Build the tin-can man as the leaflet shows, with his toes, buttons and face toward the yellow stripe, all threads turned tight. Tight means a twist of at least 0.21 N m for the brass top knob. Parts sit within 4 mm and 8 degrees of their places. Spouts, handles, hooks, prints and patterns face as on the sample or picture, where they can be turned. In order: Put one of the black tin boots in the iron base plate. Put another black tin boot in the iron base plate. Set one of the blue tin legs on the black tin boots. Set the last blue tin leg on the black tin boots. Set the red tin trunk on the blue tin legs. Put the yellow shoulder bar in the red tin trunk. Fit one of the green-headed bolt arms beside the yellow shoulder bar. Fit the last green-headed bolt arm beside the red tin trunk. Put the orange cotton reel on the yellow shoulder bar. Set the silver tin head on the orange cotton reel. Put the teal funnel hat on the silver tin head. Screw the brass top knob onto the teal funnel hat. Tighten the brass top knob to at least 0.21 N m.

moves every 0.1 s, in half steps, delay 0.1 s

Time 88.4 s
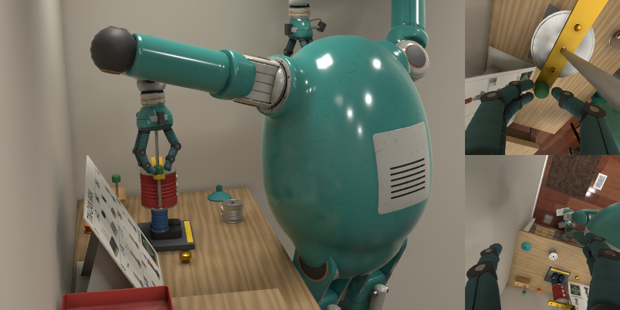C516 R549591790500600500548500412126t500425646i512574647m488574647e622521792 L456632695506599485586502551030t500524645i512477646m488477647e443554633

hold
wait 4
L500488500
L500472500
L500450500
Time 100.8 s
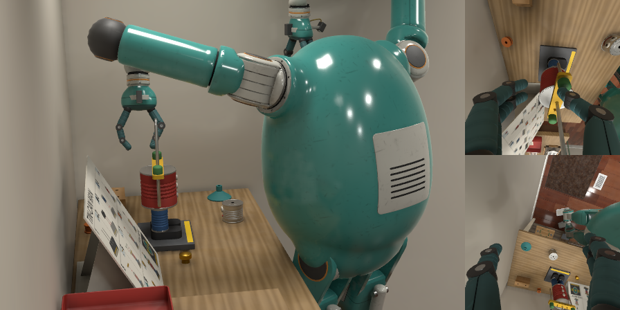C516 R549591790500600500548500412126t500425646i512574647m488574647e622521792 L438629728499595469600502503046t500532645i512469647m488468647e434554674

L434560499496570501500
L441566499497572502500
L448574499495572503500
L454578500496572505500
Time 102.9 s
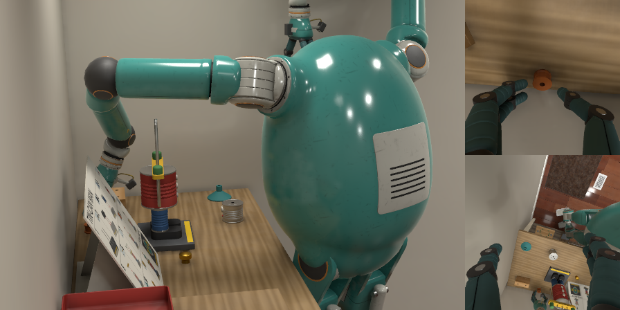C516 R549591790500600500548500412126t500425646i512574647m488574647e622521792 L407678728462592492520500402045t500532645i512469647m488469647e431576675

L500526500t500489500i500512500m500512500
L500512500t500488500i500512500m500512500
Lt500497500i500501500m500502500
Lt500492497i500507498m500506498
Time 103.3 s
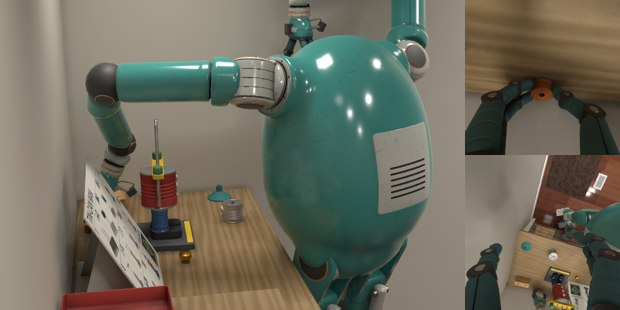C516 R549591790500600500548500412126t500425646i512574647m488574647e622521792 L407681728462592493520500402027t500523646i512479647m488479647e431578676

Lt500483492i500514494m500513494
L501504497t500477489i500519492m500519492
Lm500518493
L501500497t500477490i500519493m500518493
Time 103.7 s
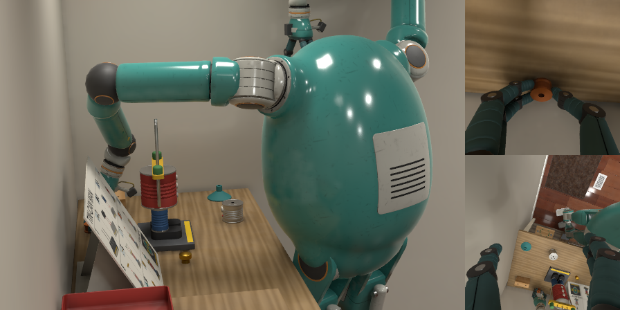C516 R549591790500600500548500412126t500425646i512574647m488574647e622521792 L407681728462592493520500402024t500521645i512479646m488480646e431578676

L501490497
L502474499500498500500
L508450497501490502500t500483494i500515496m500514496
L515430494500480500500t500485494i500513496m500513496
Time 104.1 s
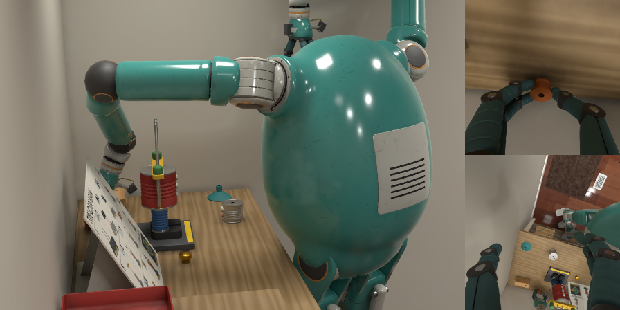C516 R548591790500600500548500412126t500425646i512574647m488574647e622521792 L408676727462592492523501403024t500521645i512479646m488480646e431575674

L528412491500466500500i500514496
L538398488500452500500t500483493i500515495m500514495
L545390484499446498500t500481492i500517494m500516494e508444490
L545388484499446498500t500478491i500518494m500518494e509444492
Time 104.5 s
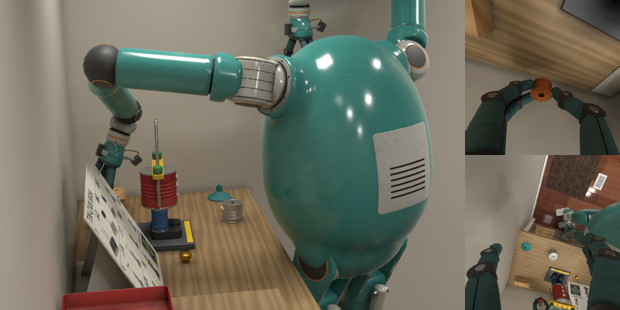C516 R549591790500600500548500412126t500425646i512574647m488574647e622521792 L416655724466592480552501414024t500521645i512479646m488479646e432564670

L545386484500444500500t500477490i500519493m500518493e510448490
L544390482499442498500
L545390484499444498500
L548392482499444498500
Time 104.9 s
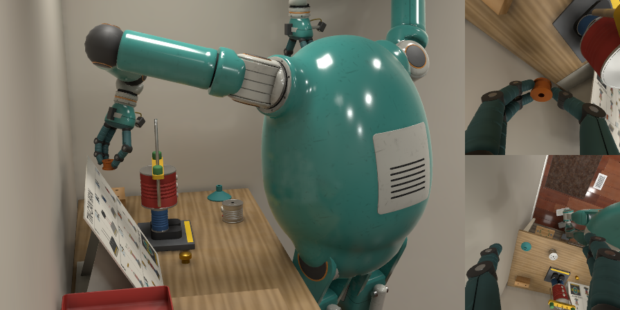C516 R549591790500600500548500412126t500425646i512574647m488574647e622521792 L424633721476592470579501439024t500521645i512480646m488480646e433556668

L554394480499444498500
L559398477499444498500
L564402473499444498500e515460480
L566406472499446498500e517460479
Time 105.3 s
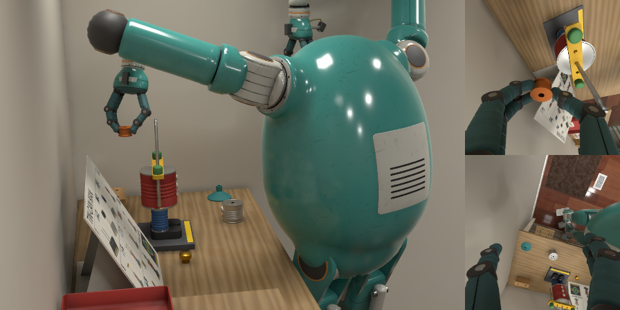C516 R549591790500600500548500412126t500425646i512574647m488574647e622521792 L437610716490592463597501476024t500521645i512480646m488480646e436548664

L561420475499452498500
L553432478499458498500
L542456483499464498500
L531480489500470500500
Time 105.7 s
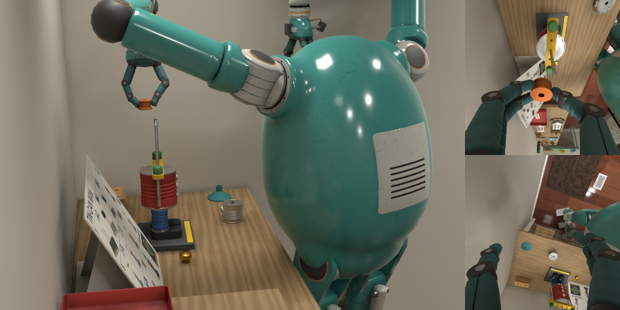C516 R549591790500600500548500412126t500425646i512574647m488574647e622521792 L450593710504592462599500512024t500521645i512480646m488480646e440541658

L520504491499472498500t500483494i500515495m500514496
L513520494499474498500t500484494i500514495m500512496
L505528497500480500500
L502526499500488500500i500514496
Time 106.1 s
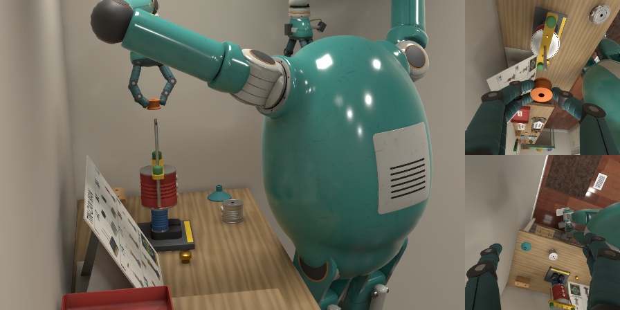C516 R549591790500600500548500412126t500425646i512574647m488574647e622521792 L454595709511592463596500529024t500521645i512480646m488480646e440541656

L500518500500494500500
hold
hold
hold
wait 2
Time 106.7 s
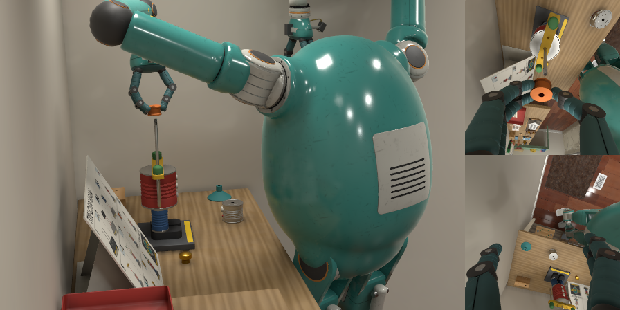C516 R549591790500600500548500412126t500425646i512574647m488574647e622521792 L454598709512592463594500533024t500521645i512480647m488479646e439542656

hold
L502506511505500504500
L504512519509500506500
L503516515508500504500
L502518506
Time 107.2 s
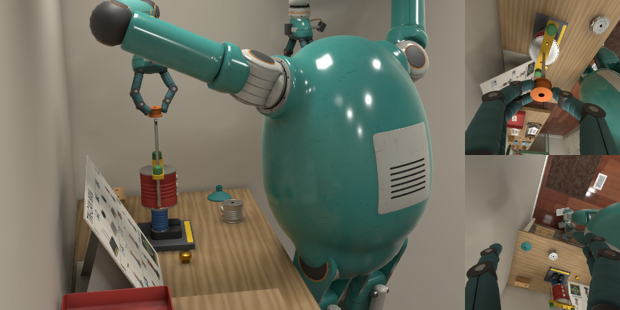C516 R549591790500600500548500412126t500425646i512574647m488574647e622521792 L454601712510594467594502533024t500521645i512480647m488479646e439543656

L501516502
L500514500e501498502
L500510500
hold
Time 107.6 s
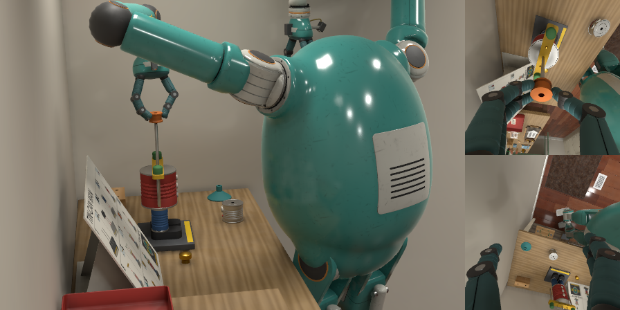C516 R549591790500600500548500412126t500425646i512574647m488574647e622521792 L454604712510594468594502533024t500521645i512480647m488479646e439543657

hold
hold
L500510500
L500526500
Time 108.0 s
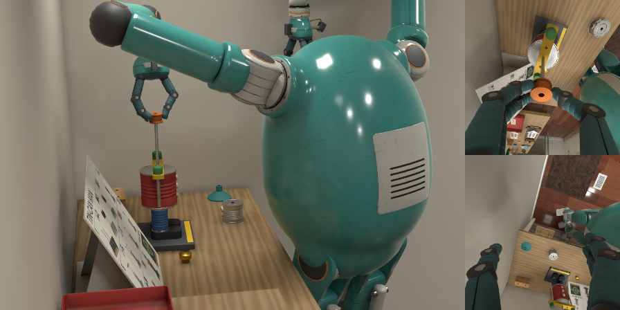C516 R549591790500600500548500412126t500425646i512574647m488574647e622521792 L454604712510594468594502533024t500521645i512480647m488479646e439543657

L500542500
L499552498
L499556498
L500558500
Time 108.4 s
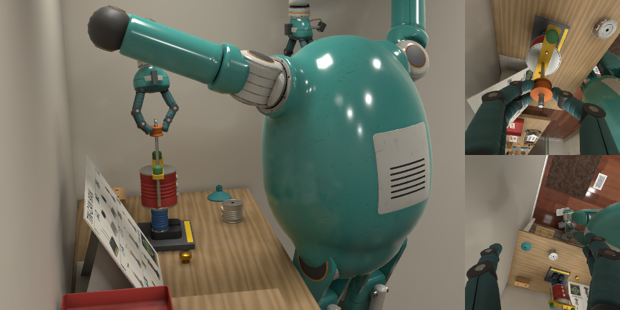C516 R549591790500600500548500412126t500425646i512574647m488574647e622521792 L454615712510594467594502533024t500521645i512480647m488480646e437546658

L500558500
L500556500e495512513
L500550500
L500542500t500483494i500515495m500513496
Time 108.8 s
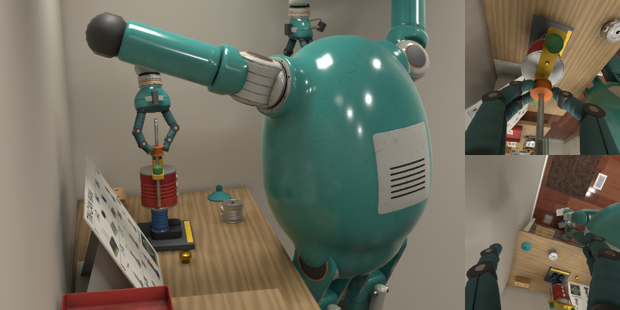C516 R549591790500600500548500412126t500425646i512574647m488574647e622521792 L454627712510594467594502533024t500521645i512480647m488479646e436550660

L499532498t500484494i500514495m500512496
L502522499
L502510499
hold
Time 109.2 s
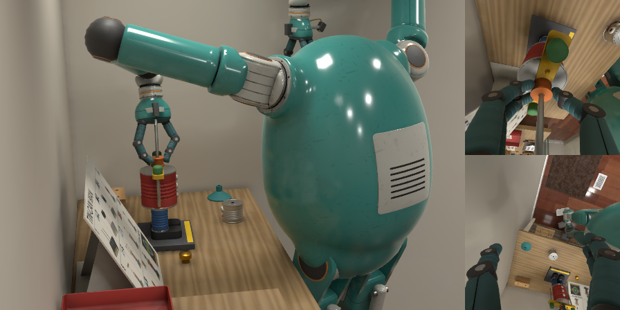C516 R549591790500600500548500412126t500425646i512574647m488574647e622521792 L454632712510594468594502533024t500521645i512480646m488480646e435551661

Lt500482493i500516494m500514496
L499504498500500500500t500479492i500518493m500516495
Lt500483494i500514495m500513496
L500502500t500494498i500505499m500504499
L500500500t500501500i500499500m500499500
Lt500502500i500498500m500498500
Lt500503500i500497500m500497500
Lt500504500i500496500m500496500
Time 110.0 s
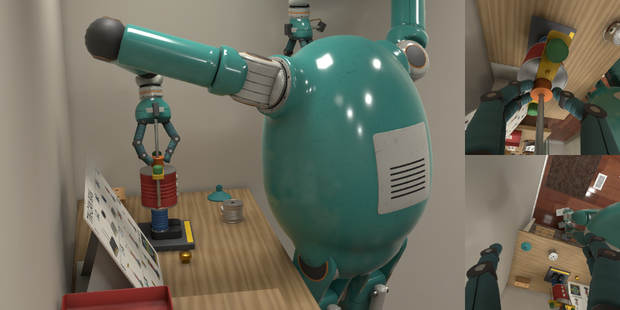C516 R549591790500600500548500412126t500425646i512574647m488574647e622521792 L454632712510594468594502533029t500524645i512477646m488477646e435552661

Lt500507500i500493500m500494500
Lt500505500
Li500496500
L500496500
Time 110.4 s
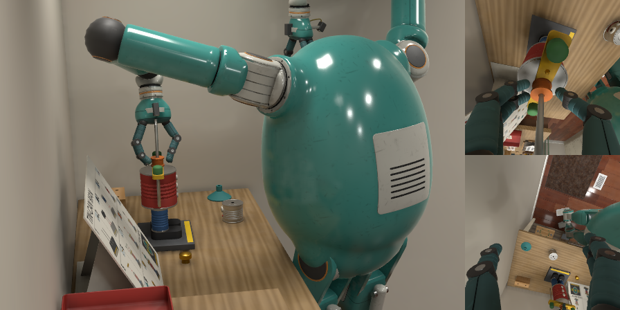C516 R549591790500600500548500412126t500425646i512574647m488574647e622521792 L454632712510594468594502533041t500530645i512471646m488472646e435552661

L500486500
L500474500
L499460503
L498452508503502501500
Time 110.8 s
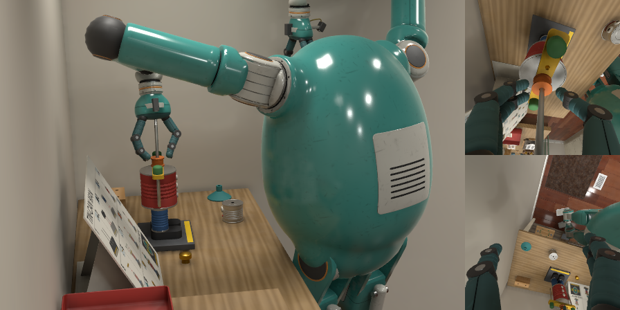C516 R549591790500600500548500412126t500425646i512574647m488574647e622521792 L454626712510594468594502533041t500530645i512471646m488471646e436550660

L499458523506506501500
L495470539506510501500
L493480561508514502500e501490543
L492484576513518501500e502488549
